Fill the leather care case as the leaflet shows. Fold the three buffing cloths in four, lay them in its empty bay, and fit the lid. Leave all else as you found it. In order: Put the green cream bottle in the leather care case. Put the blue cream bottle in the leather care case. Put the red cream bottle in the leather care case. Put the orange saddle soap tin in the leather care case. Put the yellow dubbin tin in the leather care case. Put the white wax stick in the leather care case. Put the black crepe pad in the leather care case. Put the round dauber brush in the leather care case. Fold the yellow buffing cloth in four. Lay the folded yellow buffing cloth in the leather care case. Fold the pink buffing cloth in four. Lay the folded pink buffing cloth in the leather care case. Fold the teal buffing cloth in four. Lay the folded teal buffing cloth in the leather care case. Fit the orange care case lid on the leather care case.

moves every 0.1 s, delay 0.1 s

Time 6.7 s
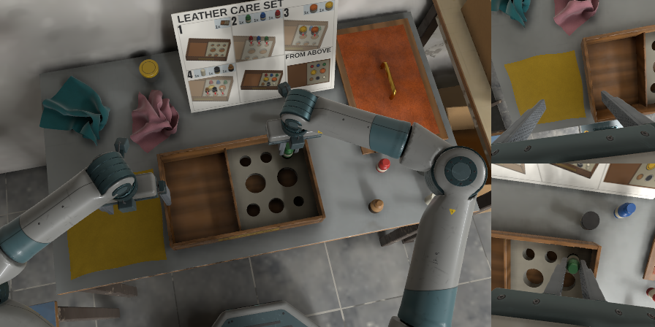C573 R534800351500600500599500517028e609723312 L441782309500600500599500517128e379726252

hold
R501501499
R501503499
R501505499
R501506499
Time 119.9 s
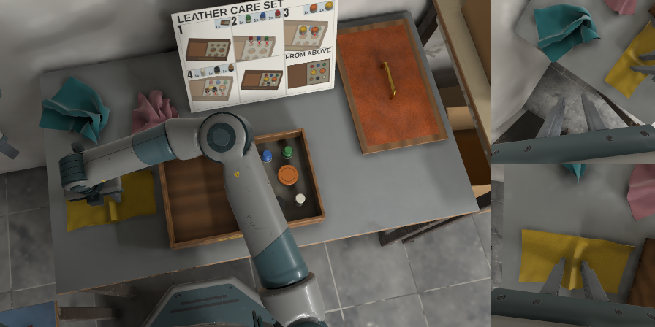C573 R414812319500600500598500520035e496723330 L357778343500600500582500442038e327719264

hold
R501502499500500500493
hold
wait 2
R501502499500500500494
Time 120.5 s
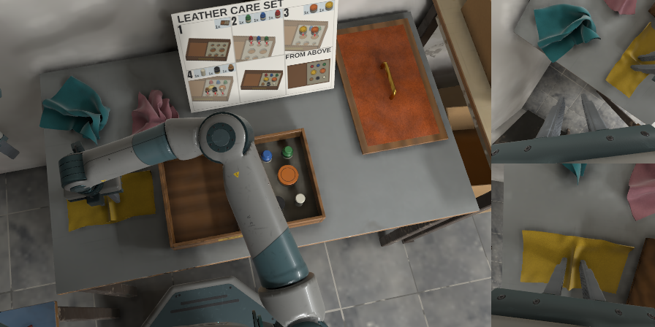C573 R414812319500600500598500520029e496723330 L357778343500600500582500442038e327719264

hold
hold
hold
R501502500500500500492
hold
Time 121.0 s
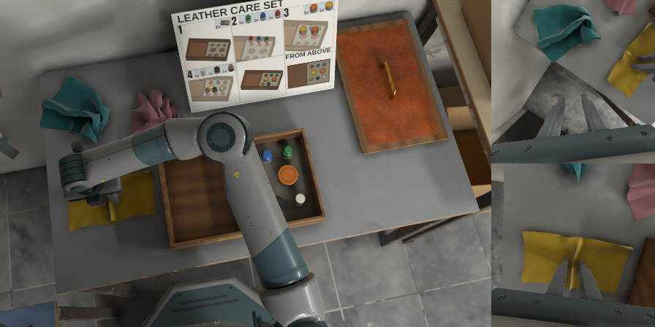C573 R414812319500600500598500520016e496723330 L357778343500600500582500442038e327719264

hold
hold
R501502499500500500492
R501502499500500500492
R501502499500500500495
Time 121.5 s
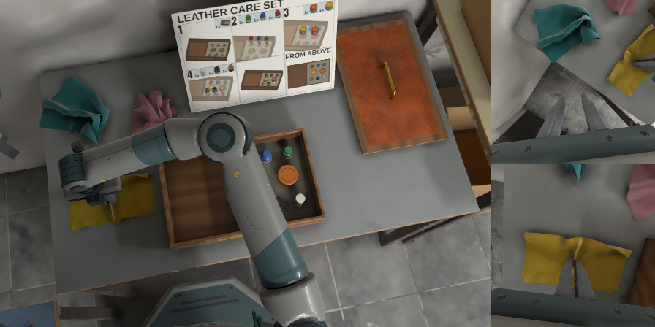C573 R414812319500600500598500520007e496723330 L357778343500600500582500442038e327719264

hold
hold
hold
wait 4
R501502500500500500510
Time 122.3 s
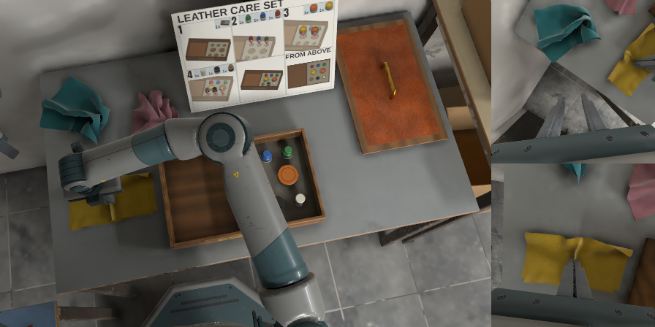C573 R414812319500600500598500520002e496723330 L357778343500600500582500442038e327719264

hold
hold
hold
R501502499500500500508
hold
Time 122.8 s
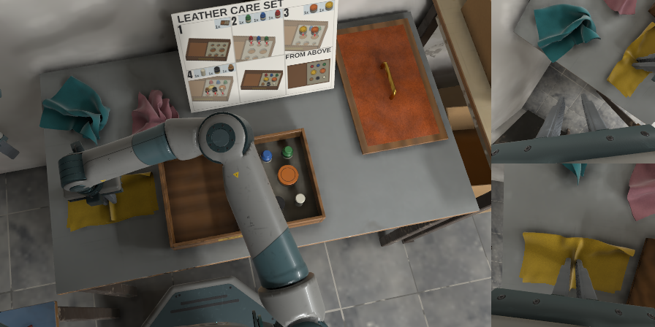C573 R414812319500600500598500520012e496723330 L357778343500600500582500442038e327719264

hold
hold
R501502499500500500509
hold
hold
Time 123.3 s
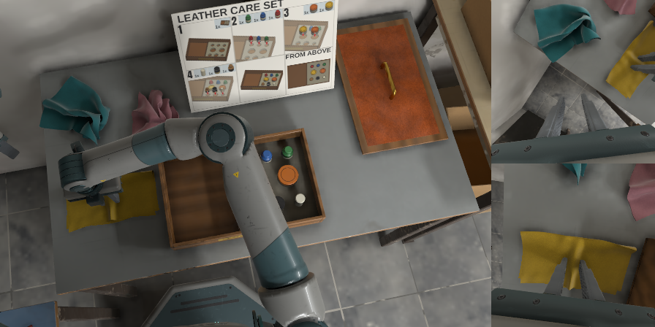C573 R414812319500600500598500520028e496723330 L357778343500600500582500442038e327719264

hold
R501502499500500500508
hold
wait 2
R501502499500500500508
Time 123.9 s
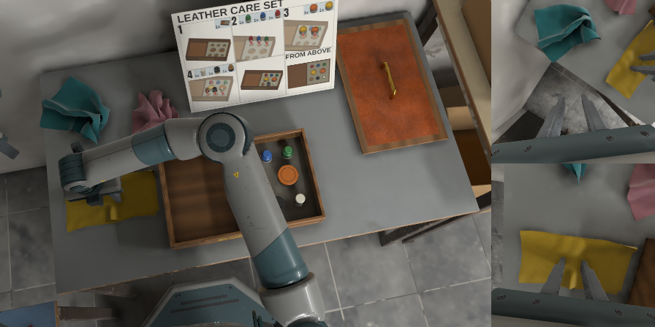C573 R414812319500600500598500520035e496723330 L357778343500600500582500442038e327719264

hold
hold
hold
R501502500500500500507
hold
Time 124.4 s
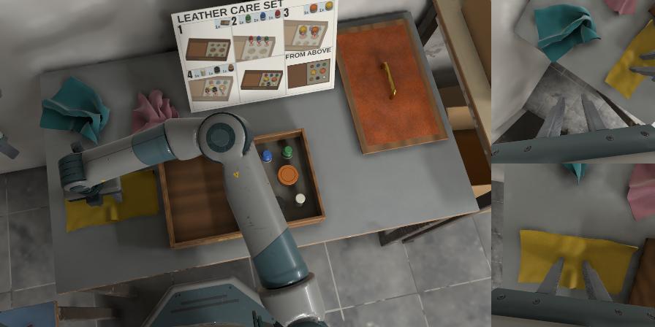C573 R414812319500600500598500520042e496723330 L357778343500600500582500442038e327719264

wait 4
R501502501
R501502502
R501502504
R501502504
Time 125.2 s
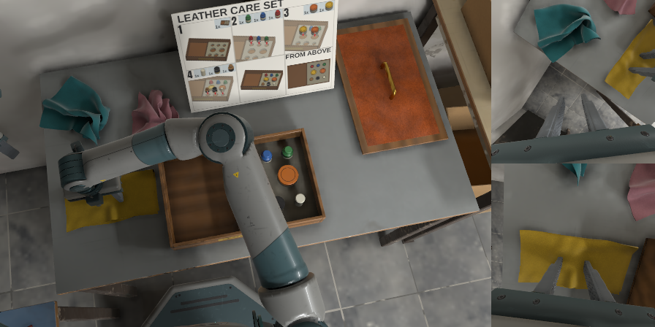C573 R414812319500600500598500520049e496724330 L357778343500600500582500442038e327719264

R501502504
L501499499
hold
hold
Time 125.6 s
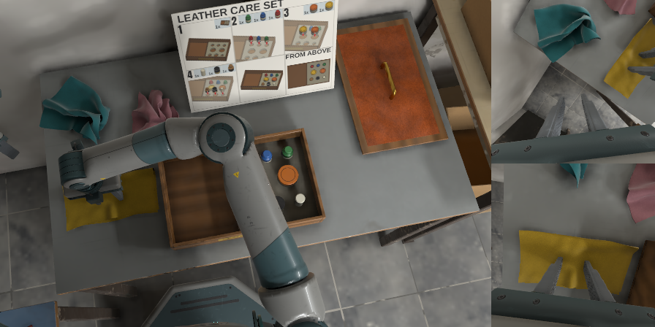C573 R414812320500600500598500520049e496724330 L357778343500600500582500442038e327719264

hold
R501499500 L503500494501497500503
R501495500 L506502488501493500500
R501489501 L509505479502488500500e491501484
R501484501 L512507472503484500500e488502479
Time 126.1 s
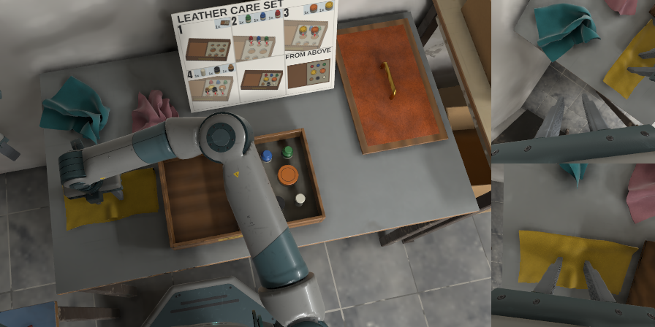C573 R414812320500600500598500520049e496724330 L358779341500600501583500445041e326720263

R501482501 L514509467503482499500e487503476
R501484501499500500500 L515509466503481499500
R501489503497500500500 L515510466503480499500
R500492504495500500500 L515510466503480499500
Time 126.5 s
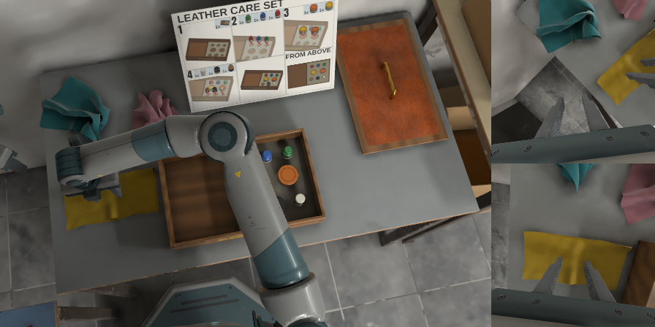C573 R414807321500600500598500520049e497721330 L362782332500600505593502462041e322720254

R500495504494500499500 L515509467503480498500
R500496504494500499500 L514509466503481498503
R500497505494500499500 L514509466503481499500
R500497506494500499497 L515509466503480499500
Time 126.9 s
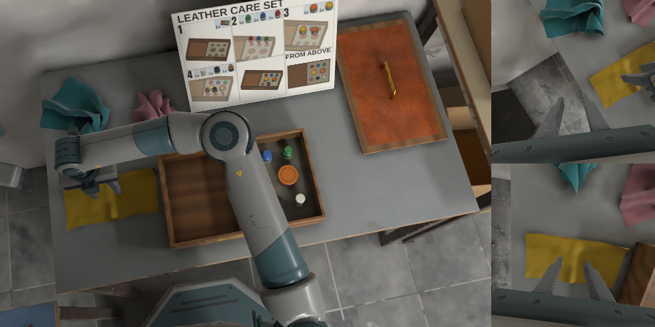C573 R414805322501600493598500520049e497723331 L367785321500600509599502485044e318723246

R500498506494500499500 L516509468503480499500
R500498505494500499500 L518510469503481499500e495503487
R500498505494500499500 L523511474502483499500e499499497
R500497505494500499500 L530512479502487499500e503495507
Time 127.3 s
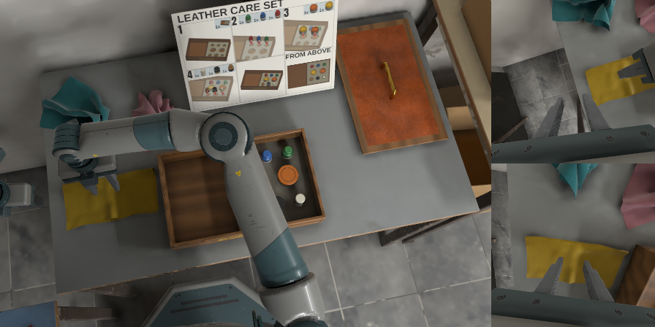C573 R413804325503599485598500520046e496727331 L373790309497599513599501511044e315725240

R500497505493500499500 L539513486501492499500
R500497505493500499500 L545514492
R500498505494500499500 L551515498
R500497506494500499500 L554515500
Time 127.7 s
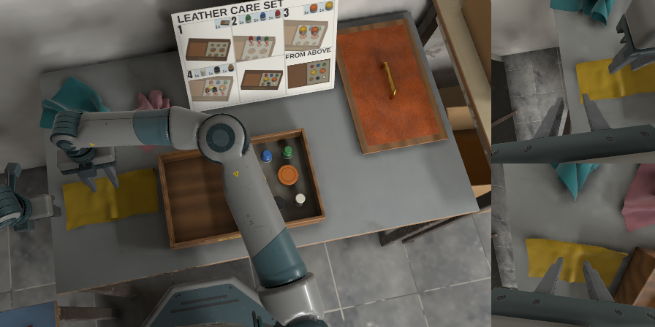C573 R413804327504597477598500520046e494730331 L385794305497599514598501520044e319721250

R501497505494500499500 L556515502e531486555
R501497505494500499497 L556515502e535487555
R500498504494500499500 L553514502
R500498504495500499500 L548513501
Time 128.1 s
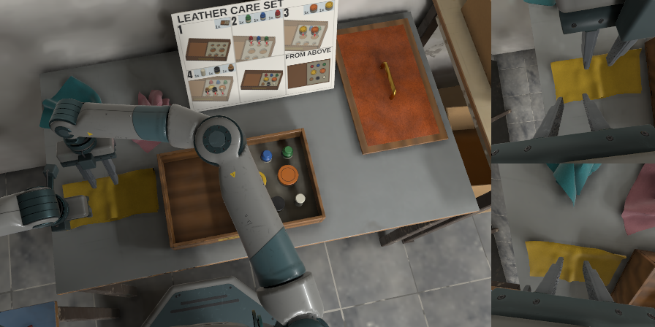C573 R413803328506596471598500520043e492732331 L401799306496599514598501520044e327717264

R500501502 L539510500
R501503501 L529507500500500499500
L518504500
hold
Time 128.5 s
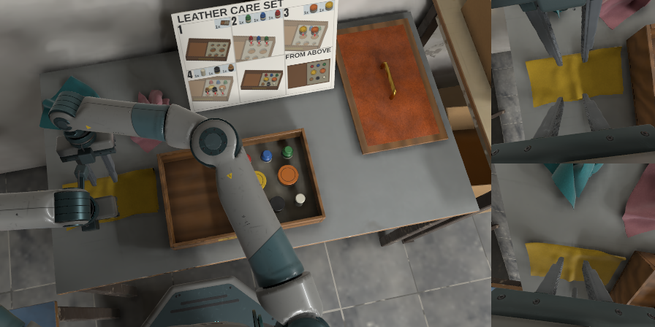C573 R412804330507594467598500520043e490734330 L416803307497599514598501520044e339716280

hold
hold
hold
R501510503500500500497 L501511500500500500496
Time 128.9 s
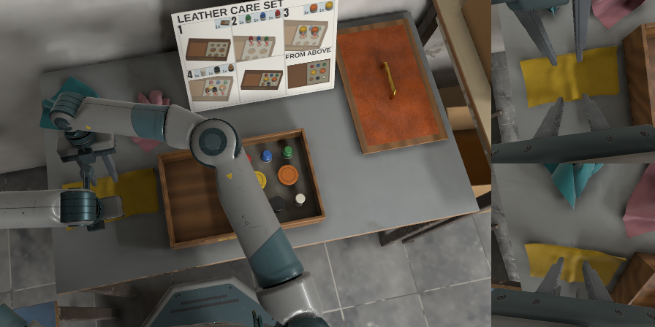C573 R412804330507594467598500520043e490734330 L417804307497599514598500520044e339716280

R501519506 L501521501
R501522506 L500524501
R501516503 L500518500
R501510501 L501510499
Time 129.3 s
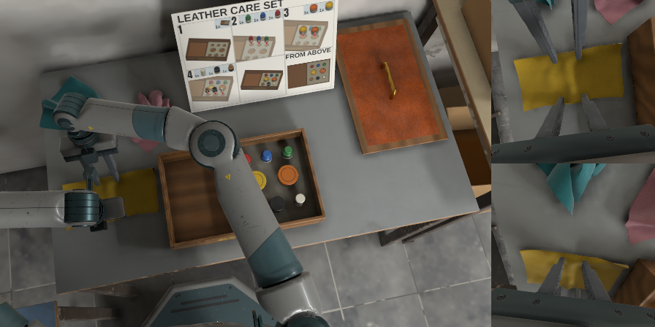C573 R412810332507594466598500520040e489739331 L417811308497599513598500520040e339721282

R501505499 L501506499
R501503499
hold
hold
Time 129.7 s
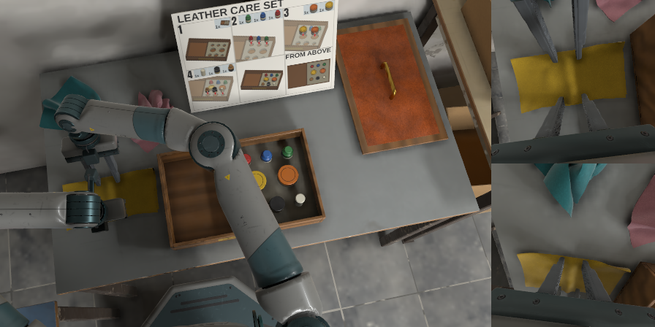C573 R412811332507594467598500520040e489739331 L417812308497599514598500520040e339722283

R501501499500500500492 L501502499500500500493
hold
hold
hold
R501501499500500500494 L501501499500500500494
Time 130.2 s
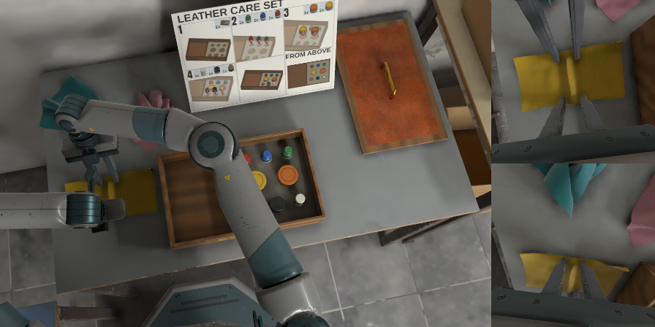C573 R412811332507594467598500520033e489739330 L417812308497599514598500520033e340722283

hold
hold
hold
R501502499500499500494 L501502499500500500493
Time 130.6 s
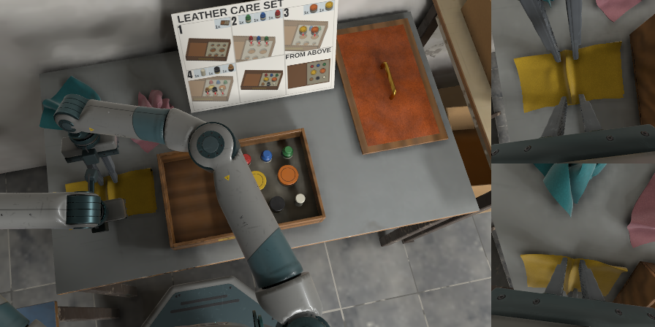C573 R412811332507594467598500520027e489739330 L417812308497599514598500520028e340722283

hold
hold
hold
R501501499500500501494 L501502499499500500494
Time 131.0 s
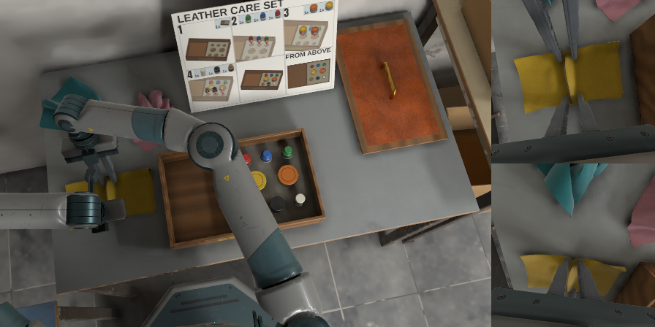C573 R412811332507594467598499521021e489739330 L417812308497599514598500520021e340722283

hold
hold
hold
R501501499500500500492 L500501500500500500492
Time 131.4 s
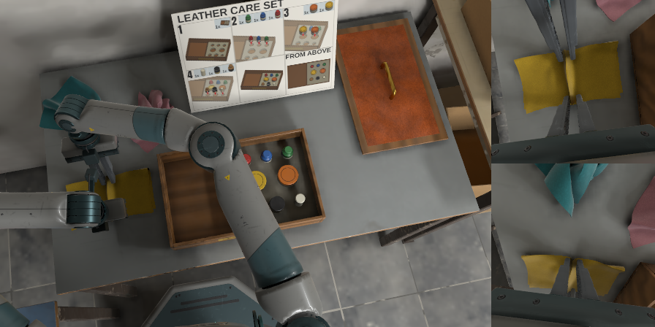C573 R412811332507594467598500521015e489739330 L417812308497599514598500520016e340722283

R501501499500500500492 L500501500500500500492
R501501499500500500495 L501501500500500500495
hold
L501502499
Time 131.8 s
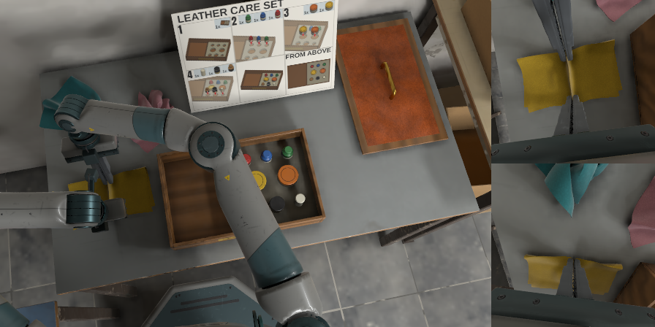C573 R412811332507594467598500521003e489739330 L417812308497599514598500520003e340722283

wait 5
L501501499500500500510
Le500499500
hold
hold
hold
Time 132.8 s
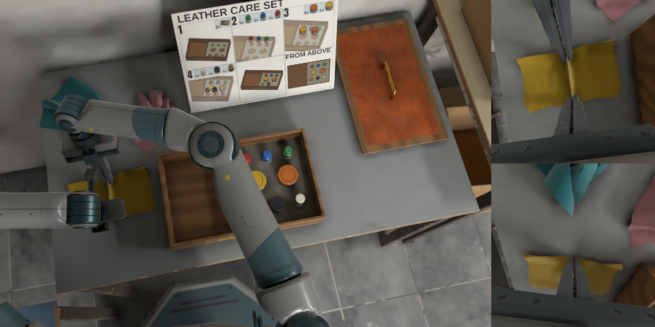C573 R412811332507594467598500521003e489739330 L417812308497599514598500520005e340721283

hold
L500502499500500500508
hold
hold
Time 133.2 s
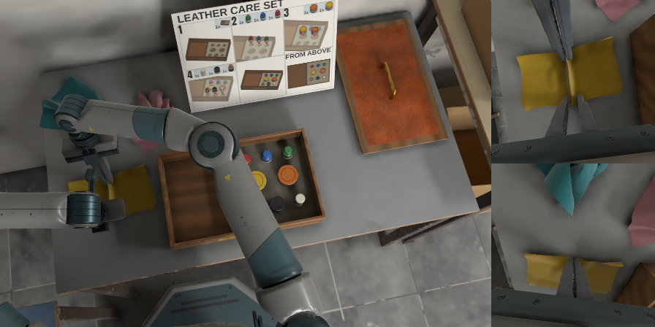C573 R412811332507594467598500521003e489739330 L417812308497599514598500520020e340721283

hold
L500502499500500500508
hold
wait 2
L500502499499500500509
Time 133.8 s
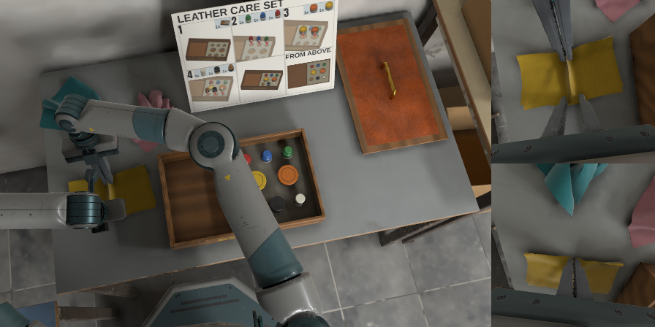C573 R412811332507594467598500521003e489739330 L417812308497599514598500520027e340721283

hold
hold
hold
L500501499500500500504
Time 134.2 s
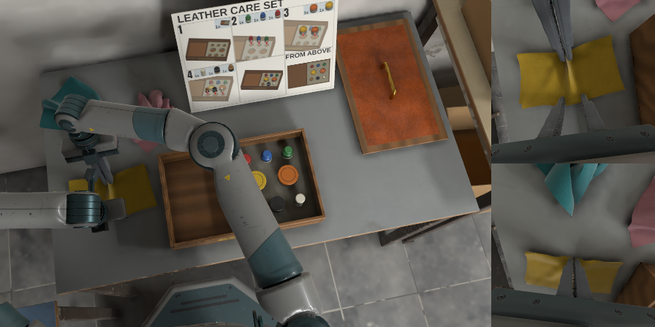C573 R412811332507594467598500521003e489739330 L417812308497599514598500520036e340721283

hold
hold
hold
R502498499 L500497499
R502494499 L500492500
